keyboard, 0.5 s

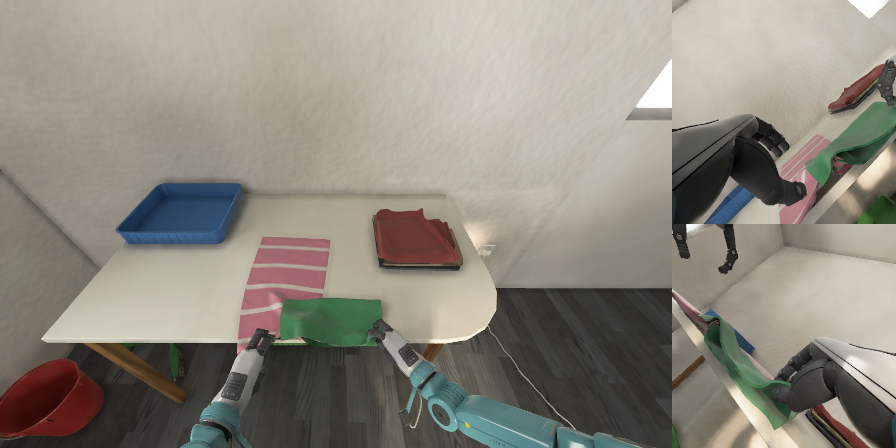R 103 681 307, -44 64 63, -36 -77 53, 0, tips 15 40 124, 21 54 125, 2 53 124. L -155 595 223, 11 77 63, -13 64 -76, 51, tips 14 -14 124, 21 -80 125, 4 -80 125. Base. Head 0 42. Camera 712, 0 67 74, 100 0 0

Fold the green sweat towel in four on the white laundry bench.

R> a2 r3 w1 thumb -4 -32 18 index 2 23 11 middle 0 13 6
